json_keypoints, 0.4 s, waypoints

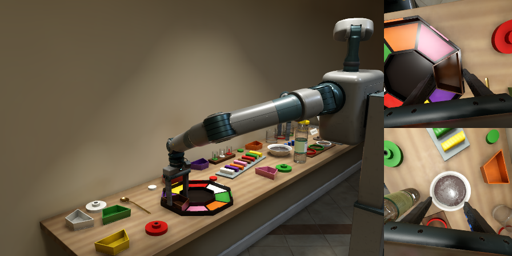R 597 -415 123, 0 0 -100, 86 -51 0, 94. L 557 562 41, -1 0 -100, 0 100 0, 88. Base. Camera -525 1536 764, 69 -68 -26, -71 -71 -1
{"right": {"points": [597.7, -414.5, 242.7, 548.2, -385.4, 122.8, 646.6, -443.9, 122.6]}, "left": {"points": [557.6, 561.8, 161.3, 556.7, 615.5, 41.2, 556.7, 507.6, 41.4]}, "base": [0.0, 0.0, 0.000]}

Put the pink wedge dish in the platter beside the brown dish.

{"right": {"points": [597.8, -414.3, 242.8, 548.2, -385.1, 122.9, 646.6, -443.6, 122.7]}, "left": {"points": [554.1, 541.9, 215.8, 554.1, 598.6, 95.8, 554.1, 485.0, 95.9]}}
